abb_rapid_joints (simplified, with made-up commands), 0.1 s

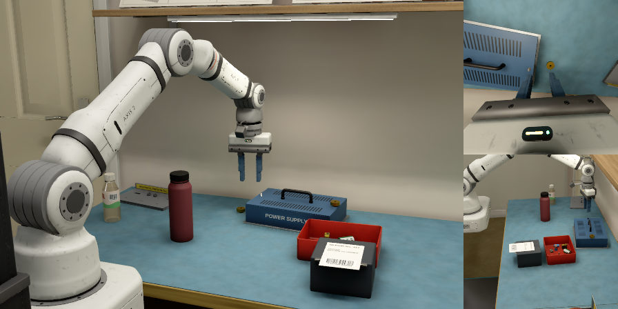R joints 10 52 66 0 62 -19, 735 -117 108, 1 0 -100, -16 99 0, 34. Torso joints 479. Base. Camera -681 -627 546, 90 36 -24, 37 -93 -2
MoveAbsJ [9.8,51.6,65.7,-0.1,62.1,-19.1], v10, fine, tool0;
g_MoveTo 34.2;
Set_torso [479.4];
Set_base [0.0,0.0,0.0];

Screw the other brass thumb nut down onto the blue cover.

MoveAbsJ [7.8,52.6,66.8,0.0,60.0,-28.6], v200, fine, tool0;
